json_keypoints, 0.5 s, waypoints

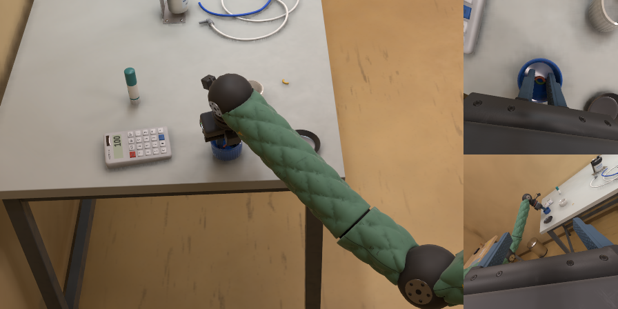R 597 -195 262, 68 72 -10, 64 -65 -40, 110. L 1030 344 27, 31 -20 -93, -55 -84 0, 21. Camera 184 1204 1204, 49 -51 -71, -76 -65 -6
{"right": {"points": [515.3, -281.7, 273.2, 555.6, -152.1, 288.0, 638.6, -237.2, 235.3]}, "left": {"points": [993.3, 368.2, 139.0, 1018.7, 326.7, 27.4, 1041.4, 361.3, 27.4]}}

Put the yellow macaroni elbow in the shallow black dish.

{"right": {"points": [515.8, -281.9, 272.7, 556.1, -152.4, 287.4, 639.1, -237.5, 234.9]}, "left": {"points": [992.6, 368.7, 137.9, 1017.5, 325.4, 26.4, 1042.2, 363.5, 26.4]}}
